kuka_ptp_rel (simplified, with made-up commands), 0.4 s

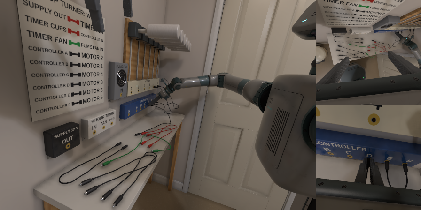R joints 106 70 -115 101 -117 43 45, 732 -501 121, 71 0 -71, 0 -100 0, 11. L joints -31 144 58 81 150 -77 41, 594 162 514, 18 -49 -85, 0 -87 50, 128. Torso joints 654. Base. Camera 336 510 403, 31 -92 -25, -93 -34 10

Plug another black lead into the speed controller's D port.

R: PTP_REL {A1 -0.30, A2 -0.34, A3 0.04, A4 -0.60, A5 0.07, A6 -0.32, A7 -0.11}
R: GRIP(23.1)
L: PTP_REL {A1 -0.09, A2 0.06, A3 0.00, A4 -0.11, A5 0.01, A6 -0.02, A7 -0.05}
SET_base({forward -0.2, left 0.1, turn_left -0.05})
